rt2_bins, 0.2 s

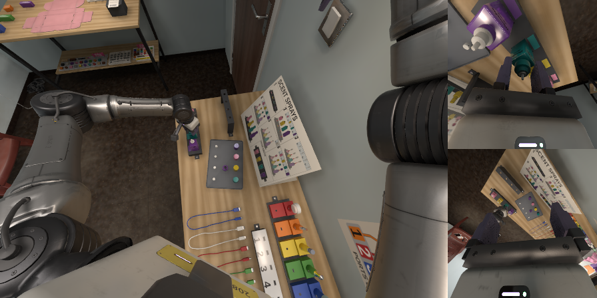R 640 44 591, 22 10 -97, 0 -100 -10, 94. L 472 314 99, 0 0 -100, 20 98 0, 37. Base. Head 24 69. Camera 211 22 750, 33 15 -93, 40 -91 0

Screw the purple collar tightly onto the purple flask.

0 128 128 128 128 128 128 0 128 128 150 128 128 155 141 128 128 128 128 128
